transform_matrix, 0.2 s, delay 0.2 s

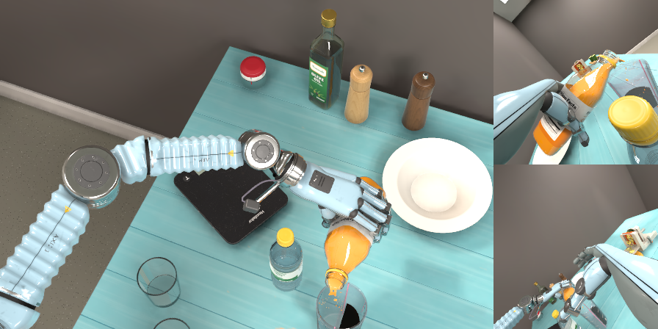R 561 -28 407, -14 96 -24, 99 14 -1, 108, tips 16 23 126, 25 155 127, 7 155 127, -11 156 122, -28 156 103. L 724 285 168, 13 -10 -99, -78 61 -17, 74, tips 16 -39 128, 24 -129 127, 6 -131 127, -11 -137 122, -27 -137 107. Camera 457 -210 1363, 8 50 -86, 96 -27 -6
right matrix: -0.027 0.990 -0.139 0.561 0.235 0.142 0.962 -0.028 0.972 -0.006 -0.236 0.407; gripper: 0.108; thumb: 0.016 0.023 0.126; index: 0.025 0.155 0.127; middle: 0.007 0.155 0.127; ring: -0.011 0.156 0.122; little: -0.028 0.156 0.103
left matrix: -0.615 -0.777 0.131 0.724 -0.788 0.606 -0.103 0.285 0.001 -0.167 -0.986 0.168; gripper: 0.074; thumb: 0.016 -0.039 0.128; index: 0.024 -0.129 0.127; middle: 0.006 -0.131 0.127; ring: -0.011 -0.137 0.122; little: -0.027 -0.137 0.107

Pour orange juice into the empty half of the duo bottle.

right matrix: -0.028 0.990 -0.139 0.560 0.235 0.141 0.962 -0.028 0.972 -0.005 -0.236 0.408
left matrix: -0.614 -0.773 0.160 0.724 -0.788 0.611 -0.072 0.287 -0.042 -0.170 -0.985 0.173; gripper: 0.059; thumb: 0.016 -0.048 0.129; index: 0.024 -0.121 0.128; middle: 0.006 -0.125 0.127; ring: -0.011 -0.136 0.123; little: -0.028 -0.136 0.107
